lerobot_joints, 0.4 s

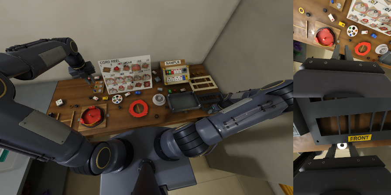R joints 72 42 10 91 -29 32 -43, 250 -605 813, 0 0 -100, 0 -100 0, 40. L joints -10 21 -11 90 -17 70 21, 472 260 1117, 0 0 -100, 27 -96 0, 16. Torso joints 591. Base. Camera 38 -12 1588, 49 -8 -87, -16 -99 0
{"right_j1.pos": 72.5, "right_j2.pos": 42.3, "right_j3.pos": 10.2, "right_j4.pos": 90.9, "right_j5.pos": -29.0, "right_j6.pos": 31.8, "right_j7.pos": -43.1, "right_grip.pos": 37, "left_j1.pos": -9.7, "left_j2.pos": 20.6, "left_j3.pos": -10.6, "left_j4.pos": 90.1, "left_j5.pos": -17.4, "left_j6.pos": 70.3, "left_j7.pos": 21.3, "left_grip.pos": 14, "t1.pos": 590.7, "forward.pos": 0.0, "left.pos": 0.0, "turn_left.pos": 0.0}

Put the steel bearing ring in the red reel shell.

{"right_j1.pos": 72.7, "right_j2.pos": 42.1, "right_j3.pos": 10.2, "right_j4.pos": 91.1, "right_j5.pos": -28.9, "right_j6.pos": 31.9, "right_j7.pos": -43.2, "right_grip.pos": 23, "left_j1.pos": -9.7, "left_j2.pos": 20.6, "left_j3.pos": -10.6, "left_j4.pos": 90.1, "left_j5.pos": -17.4, "left_j6.pos": 70.3, "left_j7.pos": 21.3, "left_grip.pos": 14, "t1.pos": 590.7, "forward.pos": 0.0, "left.pos": 0.0, "turn_left.pos": 0.0}
